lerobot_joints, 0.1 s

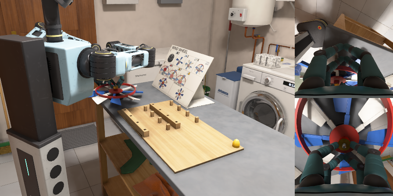R joints 87 8 -89 81 -94 90 126, 464 37 77, 0 0 -100, -61 79 0, 22, tips 18 -18 130, 19 20 130, -19 4 130, -19 -6 130. L joints 109 42 -125 94 -67 62 32, 502 184 46, -3 -17 -98, 99 -15 0, 0, tips 19 5 130, 19 -8 130, -19 -6 130, -19 7 130. Torso joints 688. Base. Camera -609 -862 553, 78 50 -37, 54 -84 0
{"right_j1.pos": 86.5, "right_j2.pos": 8.0, "right_j3.pos": -88.9, "right_j4.pos": 81.2, "right_j5.pos": -93.7, "right_j6.pos": 90.1, "right_j7.pos": 125.6, "right_grip.pos": 20, "right_thumb_x.pos": 17.5, "right_thumb_y.pos": -18.1, "right_thumb_z.pos": 130.3, "right_index_x.pos": 18.6, "right_index_y.pos": 20.3, "right_index_z.pos": 130.4, "right_middle_x.pos": -18.6, "right_middle_y.pos": 3.7, "right_middle_z.pos": 130.5, "right_ring_x.pos": -18.6, "right_ring_y.pos": -5.5, "right_ring_z.pos": 130.4, "left_j1.pos": 109.0, "left_j2.pos": 41.8, "left_j3.pos": -124.7, "left_j4.pos": 93.6, "left_j5.pos": -67.4, "left_j6.pos": 62.4, "left_j7.pos": 32.5, "left_grip.pos": 0, "left_thumb_x.pos": 18.6, "left_thumb_y.pos": 5.1, "left_thumb_z.pos": 130.2, "left_index_x.pos": 18.6, "left_index_y.pos": -8.0, "left_index_z.pos": 130.4, "left_middle_x.pos": -18.6, "left_middle_y.pos": -5.6, "left_middle_z.pos": 130.1, "left_ring_x.pos": -18.6, "left_ring_y.pos": 7.2, "left_ring_z.pos": 130.3, "t1.pos": 687.9, "forward.pos": 0.0, "left.pos": 0.0, "turn_left.pos": 0.0}

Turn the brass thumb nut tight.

{"right_j1.pos": 86.5, "right_j2.pos": 8.1, "right_j3.pos": -88.7, "right_j4.pos": 80.8, "right_j5.pos": -93.7, "right_j6.pos": 90.4, "right_j7.pos": 134.1, "right_grip.pos": 6, "right_thumb_x.pos": 18.5, "right_thumb_y.pos": 8.2, "right_thumb_z.pos": 117.9, "right_index_x.pos": 17.6, "right_index_y.pos": -19.9, "right_index_z.pos": 104.4, "right_middle_x.pos": -18.6, "right_middle_y.pos": -33.4, "right_middle_z.pos": 98.8, "right_ring_x.pos": -18.6, "right_ring_y.pos": 32.0, "right_ring_z.pos": 99.5, "left_j1.pos": 109.0, "left_j2.pos": 41.9, "left_j3.pos": -124.7, "left_j4.pos": 93.7, "left_j5.pos": -67.5, "left_j6.pos": 62.4, "left_j7.pos": 32.5, "left_grip.pos": 0, "left_thumb_x.pos": 18.6, "left_thumb_y.pos": 3.9, "left_thumb_z.pos": 130.1, "left_index_x.pos": 18.6, "left_index_y.pos": -4.4, "left_index_z.pos": 128.9, "left_middle_x.pos": -18.6, "left_middle_y.pos": -3.8, "left_middle_z.pos": 129.2, "left_ring_x.pos": -18.6, "left_ring_y.pos": 2.8, "left_ring_z.pos": 129.1, "t1.pos": 688.0, "forward.pos": 0.0, "left.pos": 0.0, "turn_left.pos": 0.0}
